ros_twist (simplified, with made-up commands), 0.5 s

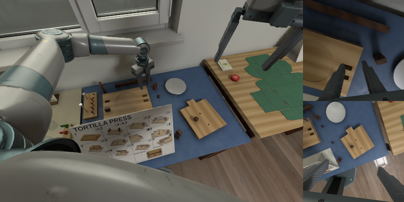R 499 -157 476, 0 0 -100, 0 -100 0, 128. L 624 208 97, -8 -5 -100, 83 -56 -4, 44. Base. Head 16 57. Camera 124 19 740, 52 15 -84, 27 -96 0

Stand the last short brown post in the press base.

right_twist: {linear: {x: 0.000, y: -0.002, z: 0.000}, angular: {x: 0.00, y: 0.00, z: 0.00}}
right_gripper: {position: 0.128}
left_twist: {linear: {x: 0.095, y: -0.084, z: -0.004}, angular: {x: 0.08, y: -0.09, z: 0.24}}
left_gripper: {position: 0.044}
cmd_vel: {linear: {x: 0.000, y: 0.000}, angular: {z: 0.000}}
head: {pan: 0.00, tilt: 0.00}
